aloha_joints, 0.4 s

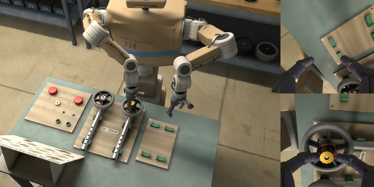R joints 122 -15 -128 93 -42 27 -153, 347 -15 93, 0 0 -100, 99 -12 0, 31, tips 0 -24 130, 0 24 130. L joints 124 24 -119 102 -69 25 -53, 400 220 171, 0 0 -100, 79 -62 0, 57, tips 0 37 146, 0 -36 147. Torso joints 504. Base. Camera 1173 145 1344, -59 -8 -81, -15 99 1
[2.159, 0.420, -2.074, 1.788, -1.212, 0.443, -0.920, 0.45, 0.000, 0.037, 0.146, 0.000, -0.036, 0.147, 2.123, -0.263, -2.233, 1.620, -0.740, 0.476, -2.679, 0.25, 0.000, -0.024, 0.130, 0.000, 0.024, 0.130, 0.504, 0.000, 0.000, 0.000]

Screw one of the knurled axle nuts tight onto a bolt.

[2.159, 0.421, -2.074, 1.788, -1.212, 0.442, -0.919, 0.45, 0.000, 0.037, 0.146, 0.000, -0.037, 0.147, 2.122, -0.262, -2.232, 1.620, -0.741, 0.476, -2.675, 0.07, 0.000, -0.019, 0.129, 0.000, 0.015, 0.129, 0.504, 0.000, 0.000, 0.000]
